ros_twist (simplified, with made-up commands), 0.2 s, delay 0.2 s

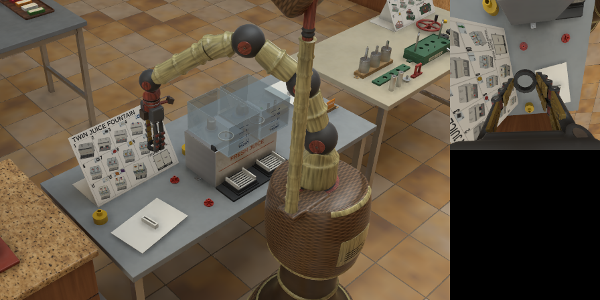R 567 343 248, 1 1 -100, -100 6 -1, 53. Base. Camera -985 1368 1616, 59 -53 -61, -66 -75 1

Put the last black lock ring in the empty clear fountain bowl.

twist: {linear: {x: -0.016, y: -0.196, z: 0.188}, angular: {x: -0.01, y: -0.03, z: 1.08}}
gripper: {position: 0.043}
cmd_vel: {linear: {x: 0.000, y: 0.000}, angular: {z: 0.00}}
